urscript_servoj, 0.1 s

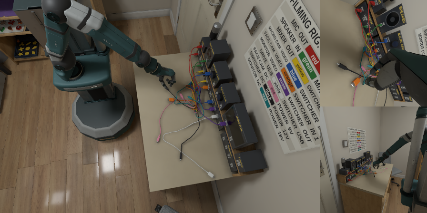R joints -72 15 119 2 -34, 235 511 110, 38 7 -92, -14 99 2, 7, tips 15 31 124, 16 62 125, 6 44 73. Torso joints 506. Base. Camera 703 352 996, -37 10 -92, 17 98 4
servoj([-1.2520, 0.2691, 2.0732, 0.0429, -0.5924])
rq_move(237)
set_thumb([0.015, 0.031, 0.124])
set_index([0.016, 0.062, 0.125])
set_middle([0.006, 0.044, 0.073])
set_torso([0.506])
set_base([0.000, 0.000, 0.0000])

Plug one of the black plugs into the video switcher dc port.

servoj([-1.3387, 0.3063, 2.1465, -0.0732, -0.6537])
rq_move(231)
set_thumb([0.015, 0.029, 0.125])
set_index([0.015, 0.064, 0.125])
set_middle([0.006, 0.044, 0.074])
set_base([0.000, 0.000, 0.0002])
